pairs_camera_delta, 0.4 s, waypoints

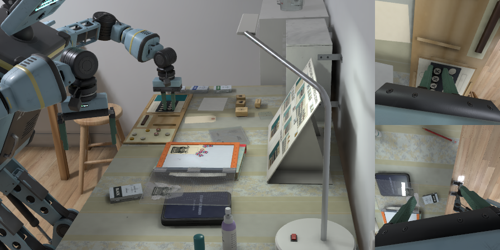R -249 43 1346, 5 92 38, -98 11 -14, 110. L -75 -75 2160, 6 92 40, -98 -1 18, 24. Base. Camera 808, -7 -92 -40

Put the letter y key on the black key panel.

R: position x=+0 y=+0 z=+0 rotation rx=+0.3 ry=+0.1 rz=-0.1 grip=+1 | L: position x=-1 y=-4 z=-2 rotation rx=+0.6 ry=+0.0 rz=-0.3 grip=+5 | base forward=+0 left=+0 turn_left=+0.0
